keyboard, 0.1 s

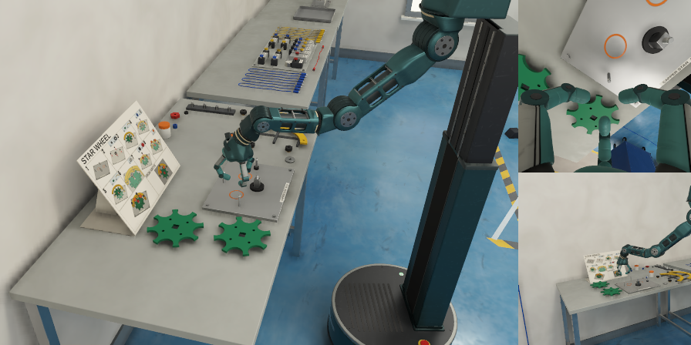R -51 929 1330, -1 100 -3, 99 1 -13, 46, tips 0 -32 136, 27 15 136, -27 15 136. Base. Camera 1053, 1 56 83, 100 -2 0

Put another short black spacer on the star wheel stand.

B 0 0 -3.2
